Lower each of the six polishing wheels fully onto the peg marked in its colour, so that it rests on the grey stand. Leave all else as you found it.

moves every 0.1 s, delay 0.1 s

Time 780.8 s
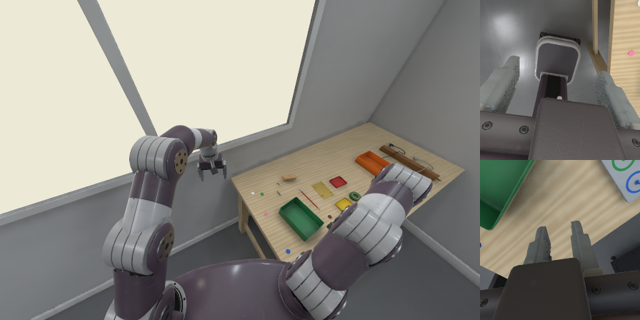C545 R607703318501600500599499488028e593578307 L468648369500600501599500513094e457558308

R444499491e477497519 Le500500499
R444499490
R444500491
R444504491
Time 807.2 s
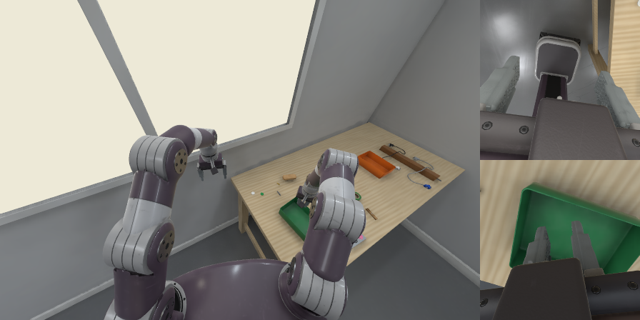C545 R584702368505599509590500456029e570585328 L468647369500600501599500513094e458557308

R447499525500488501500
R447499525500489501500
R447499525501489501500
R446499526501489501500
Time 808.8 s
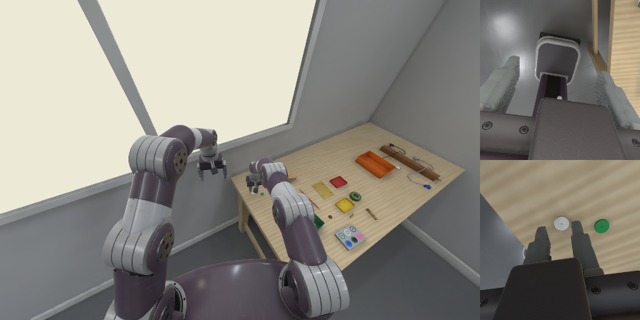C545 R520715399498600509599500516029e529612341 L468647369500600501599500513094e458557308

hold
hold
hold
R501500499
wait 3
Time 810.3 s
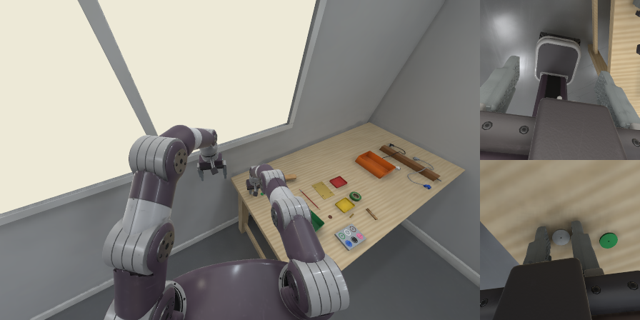C545 R520724400498600510599500516029e530622341 L468647369500600501599500513094e458557308

hold
R500499498500500500497
hold
R500499499500500500497
hold
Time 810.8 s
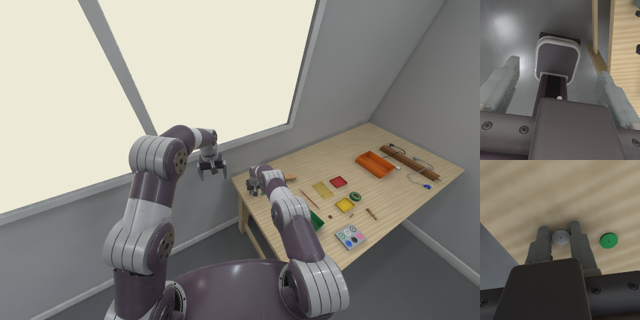C545 R520724399498600510599500516026e530622341 L468647369500600501599500513094e458557308

R499499499501500500497
hold
R500499498500500500497
hold
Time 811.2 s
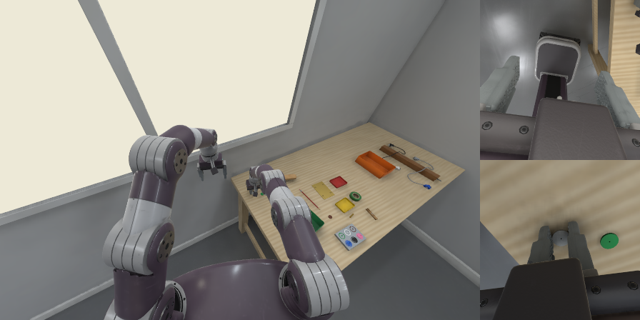C545 R520724400498599510599500516021e529622341 L468647369500600501599500513094e458557308

hold
hold
R500489499500500500504
R502476498
R508462495500504500500
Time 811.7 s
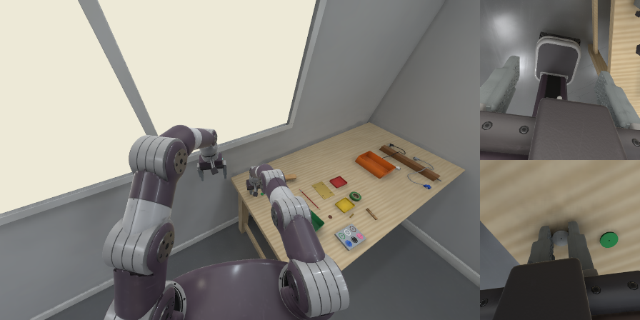C545 R520723399498599510599500516021e530620341 L468647369500600501599500513094e458557308

R516456490499509500500
R528459484499511500500
R540468479499511500500
R548481475499511500500
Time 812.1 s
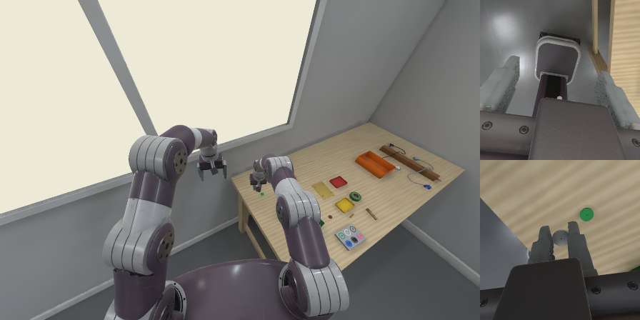C545 R527707396499599511600500506021e534601340 L468647369500600501599500513094e458557308

R551491473499511500500
R551496472499511500500e531482496 Le500501502
R551498472499511499500
R552499472500512499500
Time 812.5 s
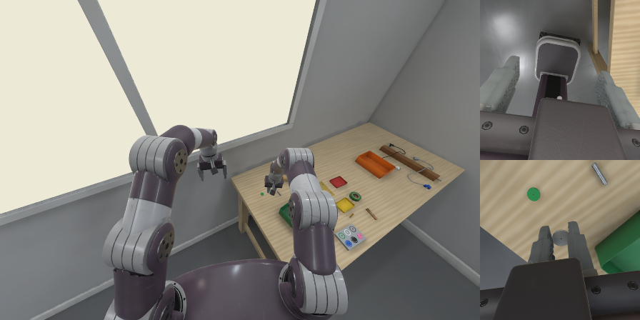C545 R548702386499599510600502490021e546590337 L468647369500600501599500513094e458558308

R552499472500512499500
R551499472499511499500
R551499472499511499500
R552499472500511499500
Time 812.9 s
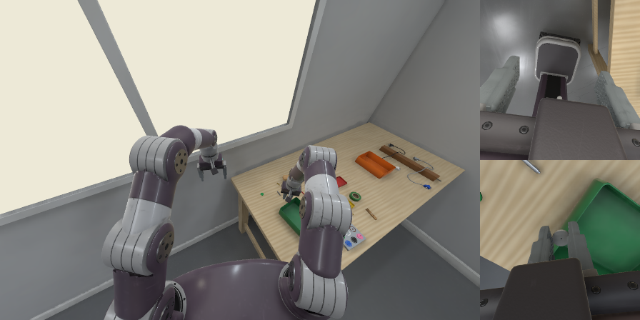C545 R570702374502599510597501474021e560586333 L468648369500600501599500513094e458558308

R552499472500511499500
R552499472499511499500
R551499472499512499500
R552499472499512499500
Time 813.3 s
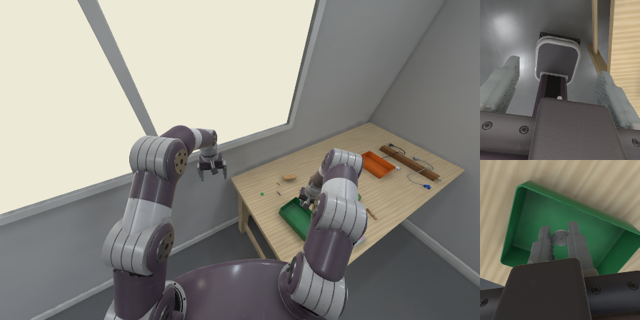C545 R592702363503599510591501459021e574585327 L468648369500600501599500513094e458558308

R552499472499511499500
R551500472499511498500
R551500472499511498500
R552499472500511499500
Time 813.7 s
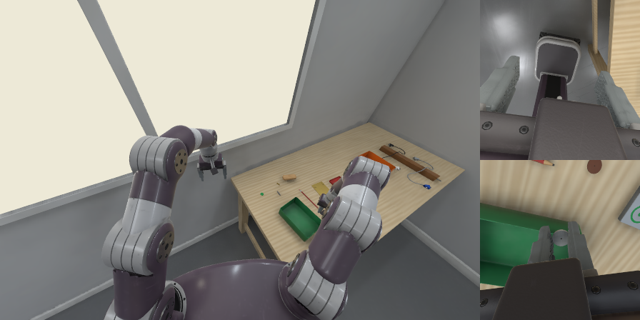C545 R613702352505600508583500444021e587586319 L468648369500600501599500513094e458558308

R552499472500511499500
R551504472500512499500
R548509474500512499500
R535519480500511499500
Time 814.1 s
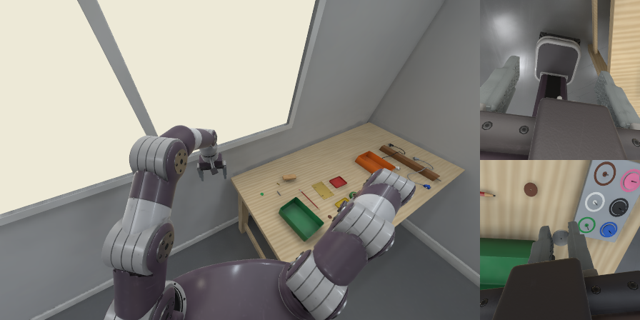C545 R635703341507600507573500431021e599590310 L468648369500600501599500513094e457558308

R522526487500511499500
R510525492500511499500
R503518496501510500500
R500509498501507500500
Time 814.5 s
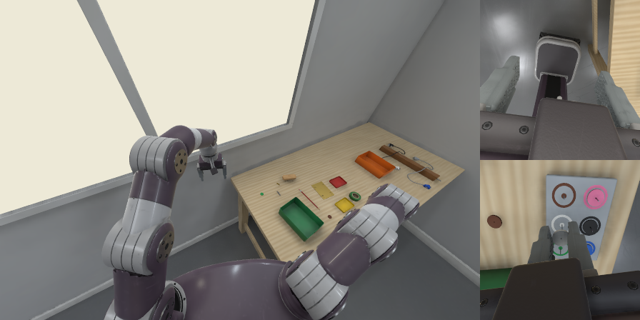C545 R646713335508600505561500420021e605602307 L468648369500600501599500513094e457558308

hold
hold
hold
hold
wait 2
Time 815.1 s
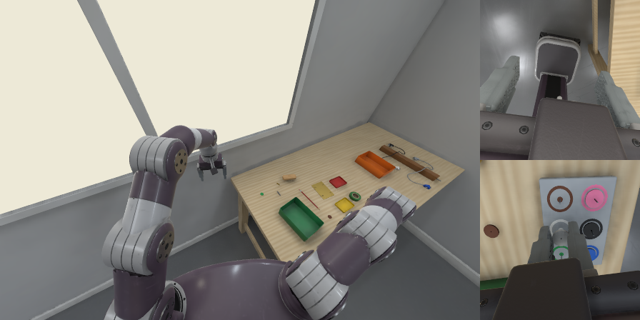C545 R646715335508600506556500417021e606604307 L468648369500600501599500513094e457558308

R498498499
hold
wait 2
R499501499
R499503499
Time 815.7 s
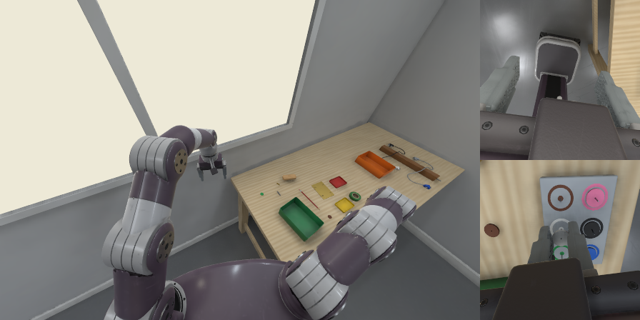C545 R646715335508600506556500417021e605604307 L468648369500600501599500513094e457558308

R499503499
R499502499
hold
hold
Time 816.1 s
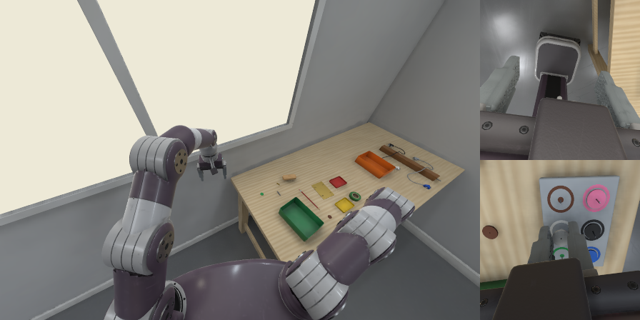C545 R646716335508600506556500417021e606605307 L468648369500600501599500513094e457558308

R498500498
R498500497
hold
hold
hold
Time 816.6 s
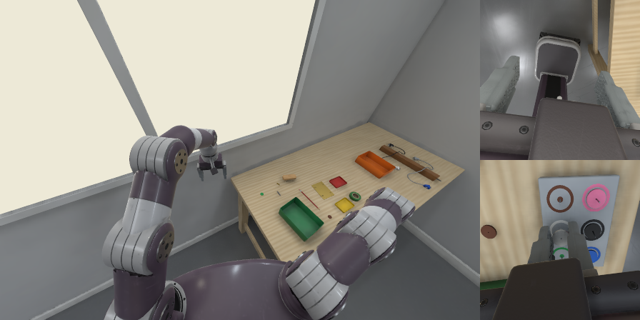C545 R646717334508600506556500417021e606605307 L468648369500600501599500513094e457558308

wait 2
R499501499
R499504499
R499506499
R499507499
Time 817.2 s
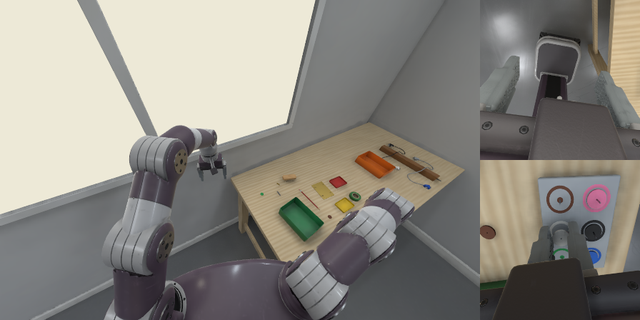C545 R646718334508600506556500417021e606606307 L468648369500600501599500513094e457558308

R499505499
R499503499
hold
hold
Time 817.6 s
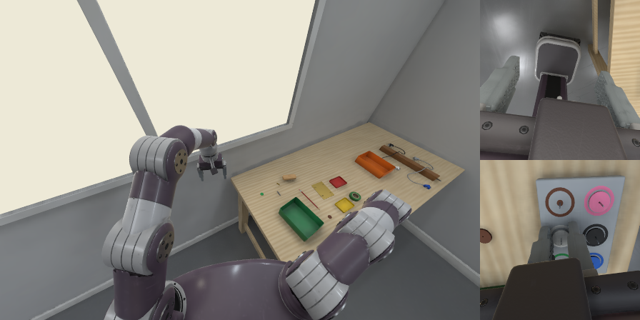C545 R646721334508600506556500417021e606609307 L468648369500600501599500513094e457558308

R499499499500500500510
R499499499500500500507
hold
hold
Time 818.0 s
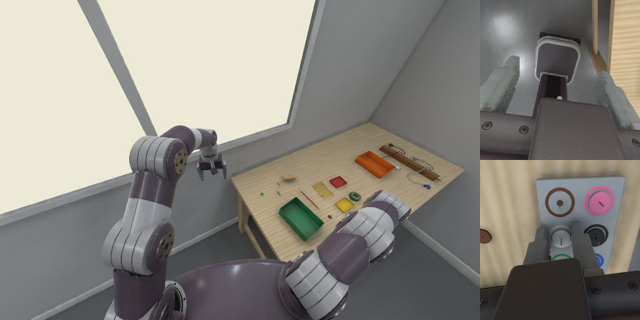C545 R646721334508600506556500417028e606609307 L468648369500600501599500513094e457558308

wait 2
R499489499
R498478502
R491472513500497500500
R483473527500494500500
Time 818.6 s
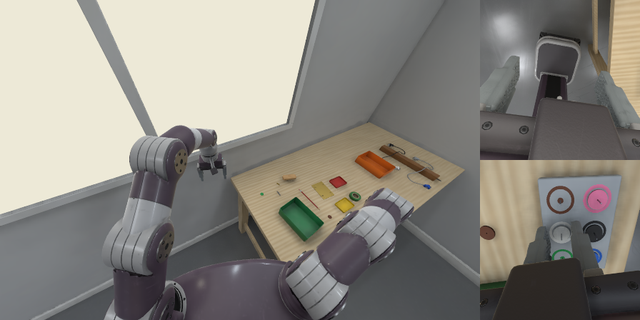C545 R645717335508600506556500417028e605605307 L468648369500600501599500513094e457558308

R477483538500492500500
R474494543500492500500
R475503539500492501500
R480508531501492501500
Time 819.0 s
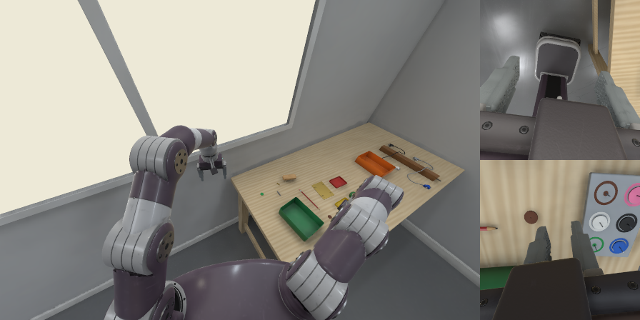C545 R637709350508600506564500423028e599600315 L468648369500600501599500513094e458558308

R487511519501492500500
R493511508501493499500
R497507502500496500500
R499501500500498500500
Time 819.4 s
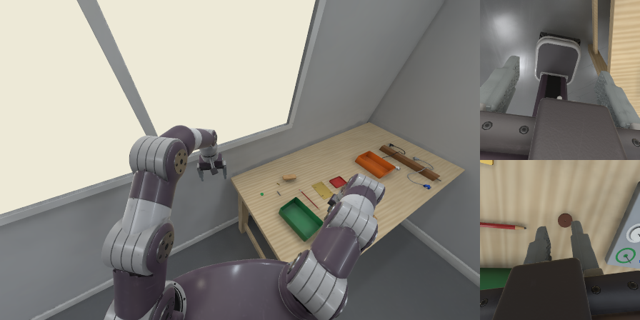C545 R631714359507600507572500431028e595606320 L468648369500600501599500513094e457558308

R499499499
hold
R500500499
R503507498501501500500
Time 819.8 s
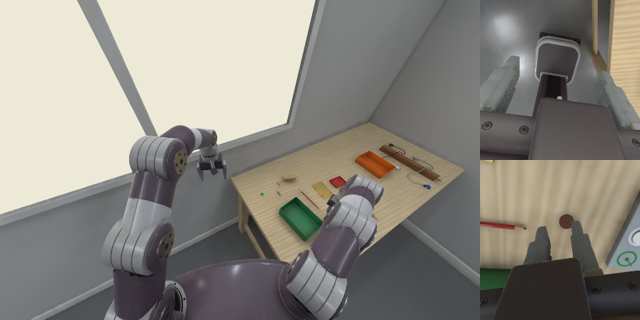C545 R631715359507600507573500432028e595607321 L468648369500600501599500513094e457558308

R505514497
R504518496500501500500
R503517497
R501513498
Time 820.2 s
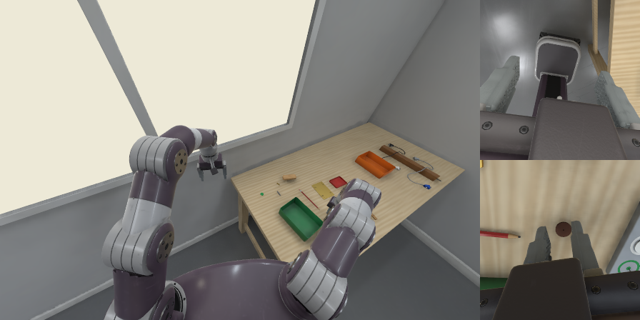C545 R633720359506600507572500431028e596613320 L468648369500600501599500513094e457558308

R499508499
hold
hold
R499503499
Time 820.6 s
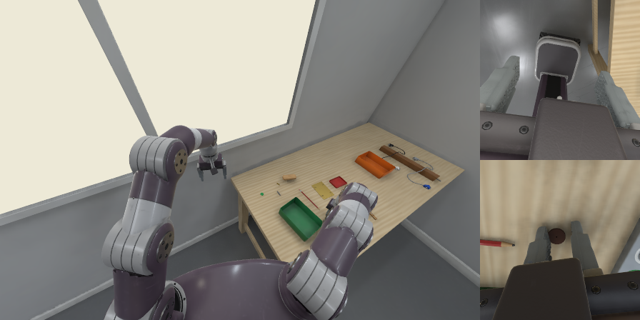C545 R633724359507600507572500431028e596617320 L468648369500600501599500513094e458558309

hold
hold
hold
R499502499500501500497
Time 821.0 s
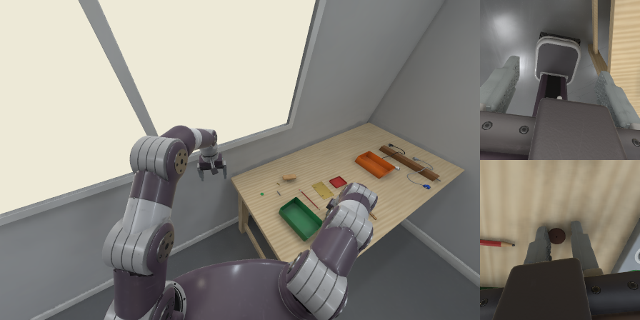C545 R634724359506600507572500431028e597617320 L468648369500600501599500513094e458558309

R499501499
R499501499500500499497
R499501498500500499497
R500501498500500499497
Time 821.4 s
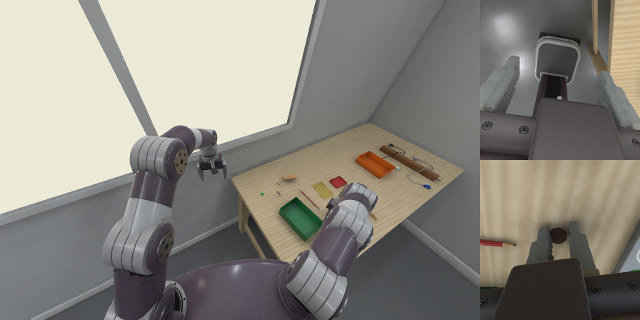C545 R633724359506600507572501431024e596617320 L468648369500600501599500513094e458558308

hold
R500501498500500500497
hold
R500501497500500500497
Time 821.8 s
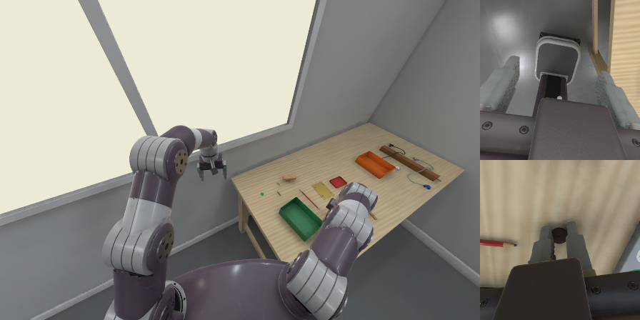C545 R633724359506599508572501430019e597616320 L468648369500600501599500513094e458558308

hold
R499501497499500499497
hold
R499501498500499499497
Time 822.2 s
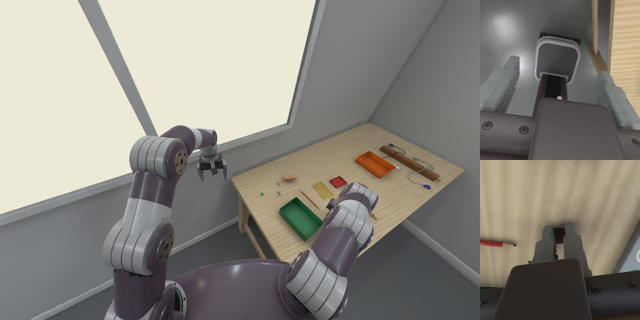C545 R633724359506600508572501430014e596616320 L468648369500600501599500513094e458558308

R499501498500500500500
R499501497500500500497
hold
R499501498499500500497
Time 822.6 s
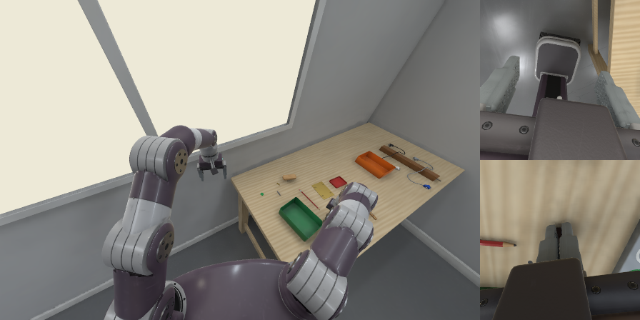C545 R633724359507599508572501430007e596616320 L468648369500600501599500513094e458558308

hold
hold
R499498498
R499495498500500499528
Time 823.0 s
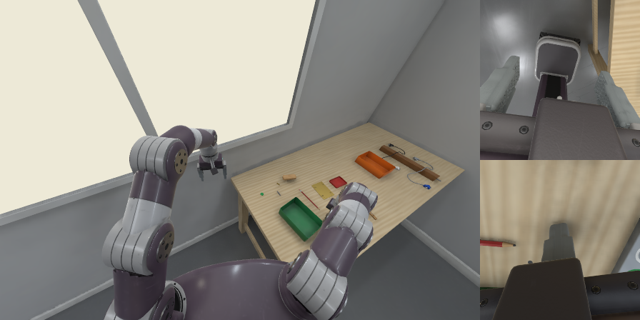C545 R633724359506600507572500430000e596616320 L468648369500600501599500513094e458558308

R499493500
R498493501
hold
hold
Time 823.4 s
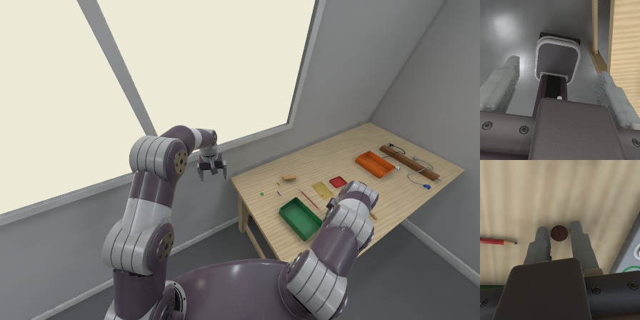C545 R633722359507600507572500430028e596614320 L468648369500600501599500513094e457558308

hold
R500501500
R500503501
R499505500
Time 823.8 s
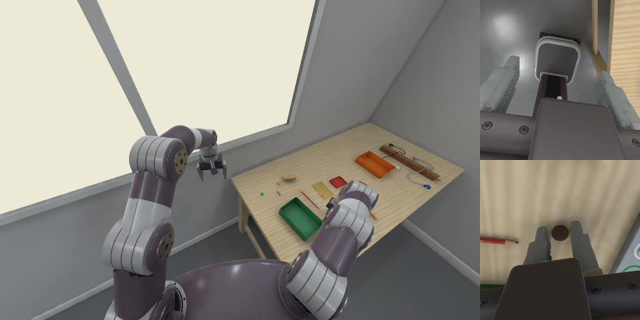C545 R633722359507600507572500430028e596615320 L468648369500600501599500513094e457558308

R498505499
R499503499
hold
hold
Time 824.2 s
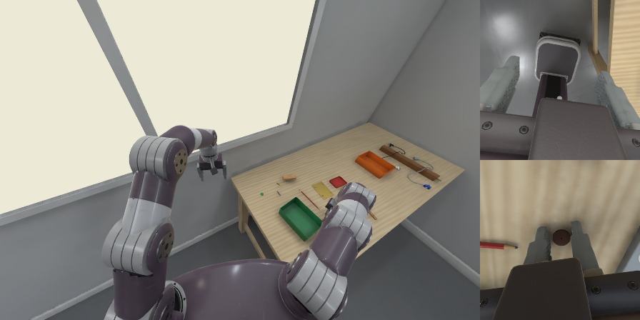C545 R633724359507600507572500430028e596617320 L468648369500600501599500513094e457558308

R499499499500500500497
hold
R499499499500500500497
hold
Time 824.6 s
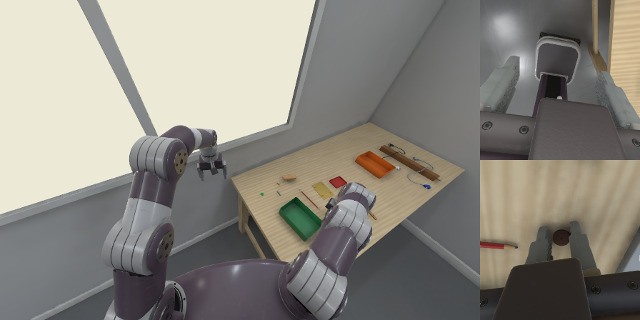C545 R633724360507600507572500430025e596617321 L468648369500600501599500513094e457558308

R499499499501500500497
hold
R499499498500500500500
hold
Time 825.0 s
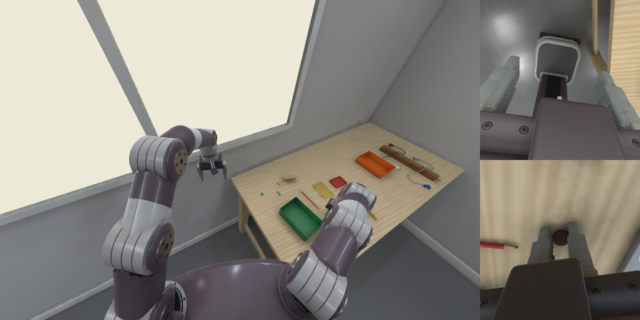C545 R633724360507599508572500430022e596617320 L468648369500600501599500513094e457558308

hold
hold
R500491499500500500495
R501482498
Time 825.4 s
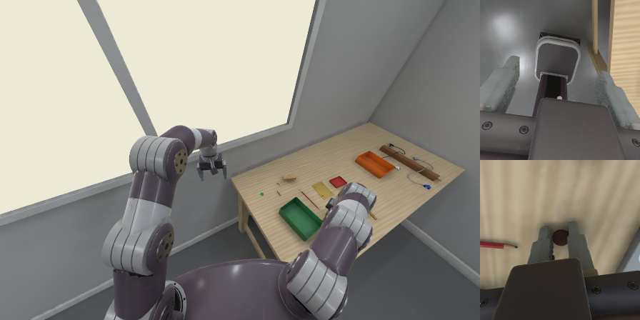C545 R633724359507600507572500430021e596617320 L468648369500600501599500513094e457558308

R507471493500502500500
R513466487500505500504
R522470478500506500500
R529481471499506500500
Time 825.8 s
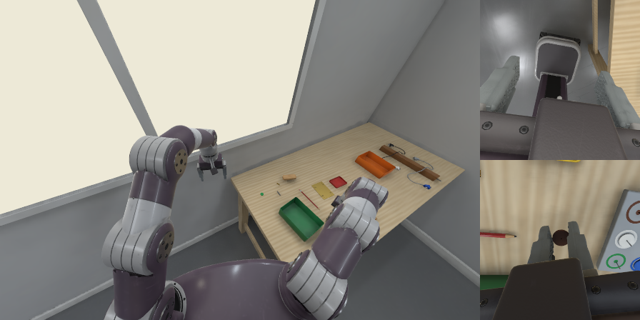C545 R637713356508599507569500427021e597607318 L468648369500600501599500513094e458558308

R534492468499506500500
R534498469500506500500
R528504474500506499500
R520509479500506499500
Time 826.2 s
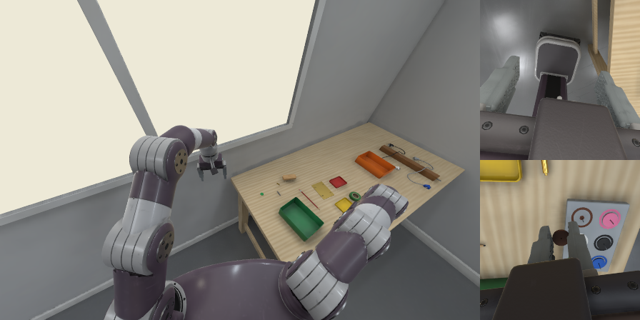C545 R651710343507600506562500422021e604606310 L468648369500600501599500513094e457558308

R511511488500506499500
R504510495500506500500
R501506497500504500500
hold
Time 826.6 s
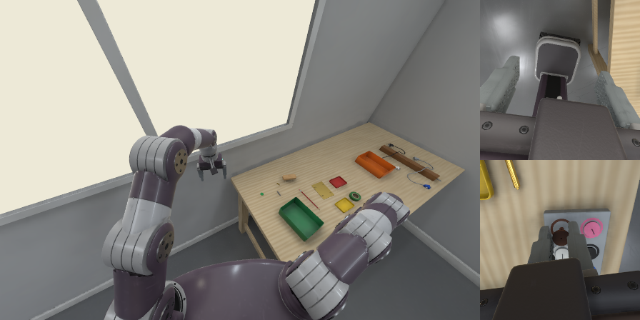C545 R655715339508600505555500417021e607612307 L468648369500600501599500513094e457558308

R499498499
hold
hold
hold
R499500499
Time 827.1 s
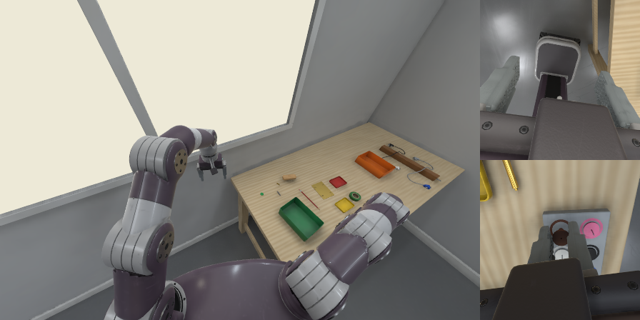C545 R655715339508600505555500416021e607612307 L468648369500600501599500513094e457558308

R498502499
R498502499
R499502499
hold
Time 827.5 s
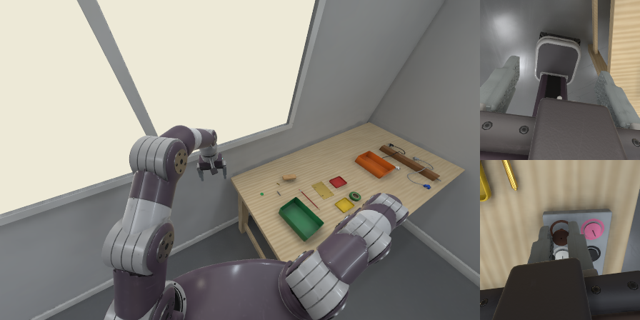C545 R655716339508600505555500416021e607613307 L468648369500600501599500513094e457558308

hold
hold
R499500498
R498500497
hold
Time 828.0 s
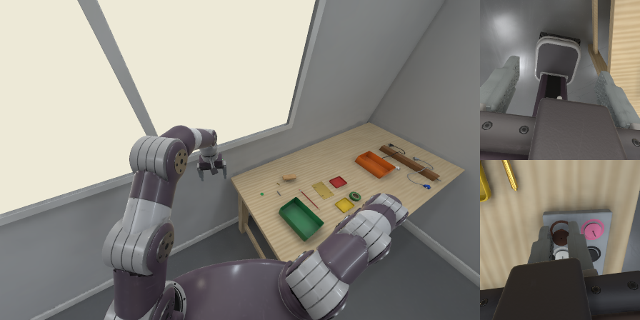C545 R655716339508600506555500416021e607613307 L468648369500600501599500513094e457558308

hold
hold
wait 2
R499501498
R499504498
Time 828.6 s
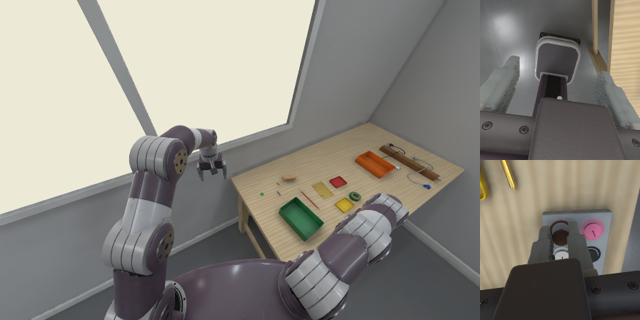C545 R655716338508600505555500416021e607613307 L468648369500600501599500513094e457558308

R499507499
R499507499
R499505499
R499503499
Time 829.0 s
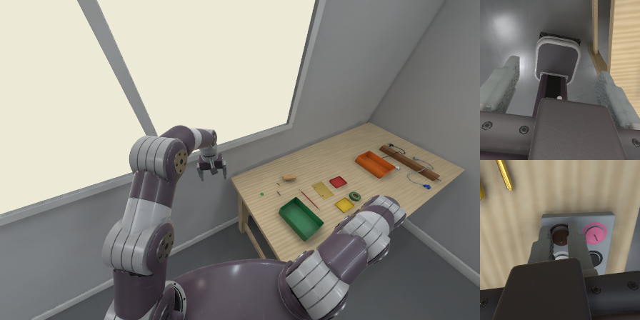C545 R655719338508600505555500416021e607616307 L468648369500600501599500513094e457558308

R499501499
hold
hold
R500499499500500500510
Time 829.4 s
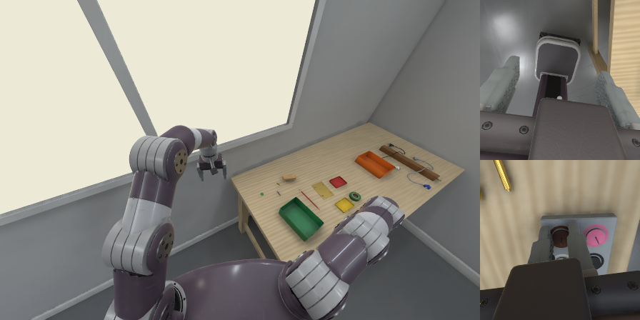C545 R655721338508600505555500416021e607617307 L468648369500600501599500513094e457558308

R500499499500500500507
hold
R499499499
hold
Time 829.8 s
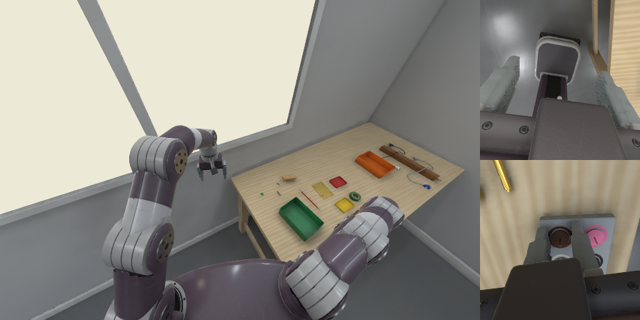C545 R655721338508600505555500416028e607617307 L468648369500600501599500513094e457558308

hold
R499489499
R498478500
R492466503500497499500
R483461506500493500500
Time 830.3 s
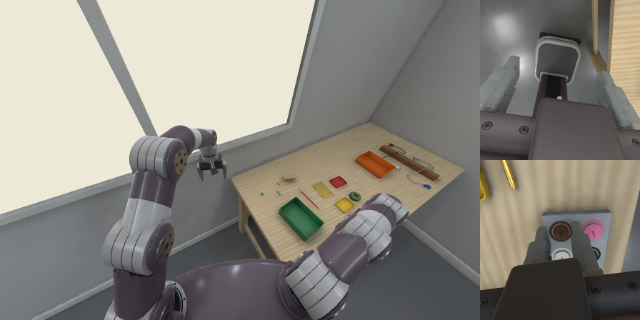C545 R654715339508600505555500417028e607613307 L468648369500600501599500513094e457558308

R469466513500491500500
R458477519500491501500
R452488522499492501500
R450495523499492501500
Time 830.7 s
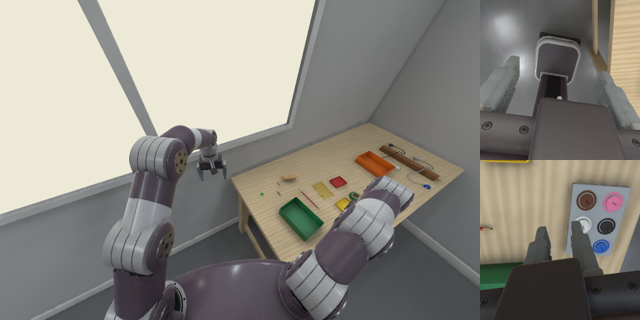C545 R641703345508599507565500424028e601596311 L468648369500600501599500513094e457558309

R450498522500491501500
R450498522500491501500
R449498522500491502500
R449499522500491502500
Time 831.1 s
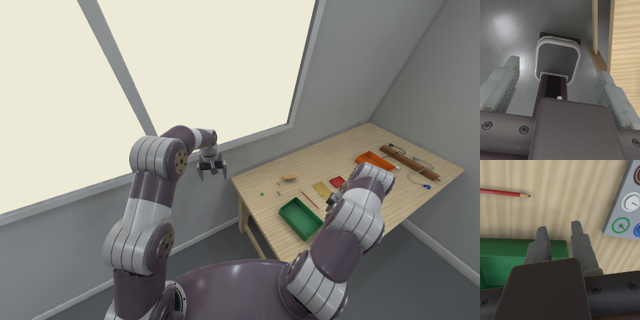C545 R620703355507600507574499432028e591590318 L468648369500600501599500513094e457558308

R449499523500491501500
R449499524500492501500
R450499522500492502500
R450499522500491502500
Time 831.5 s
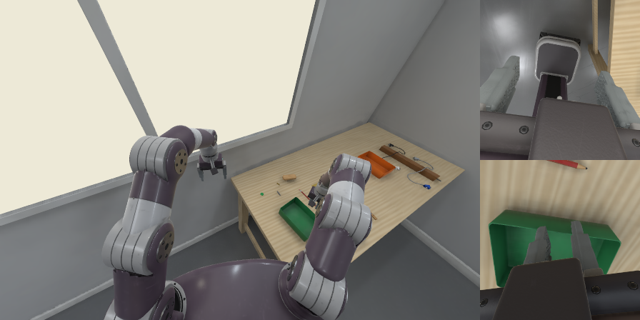C545 R599703365505600507581500442028e579588326 L468648369500600501599500513094e458558308

R450499522500491501500
R450499523499491501500
R449499523499492501500
R449500522499492501500
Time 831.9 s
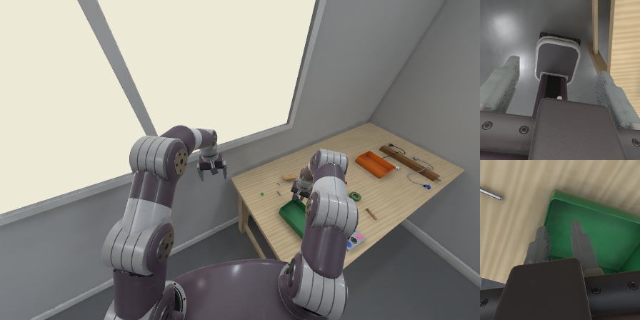C545 R579702375503600506588500453028e566589332 L468648369500600501599500513094e458558308

R449499523499491501500
R450499523499491502500
R450499523499491502500
R450500523500491501500
